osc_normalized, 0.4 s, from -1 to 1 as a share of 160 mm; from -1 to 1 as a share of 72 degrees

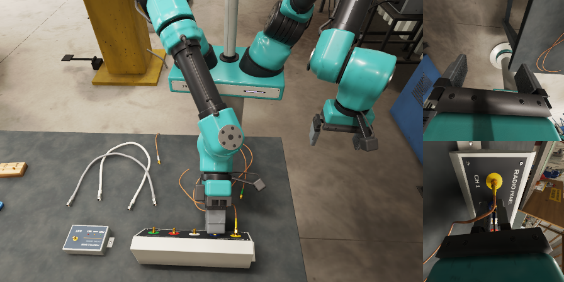R 792 46 65, 81 9 -58, 55 24 80, 15. L 566 314 149, 0 0 -100, 0 -100 0, 94. Camera 1048 82 633, -67 -10 -74, -14 99 -1

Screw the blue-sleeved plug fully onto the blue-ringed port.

[-0.001, 0.001, -0.002, -0.077, -0.011, 0.058, 1.00, 0.000, 0.000, 0.000, 0.000, 0.000, 0.000, -1.00]
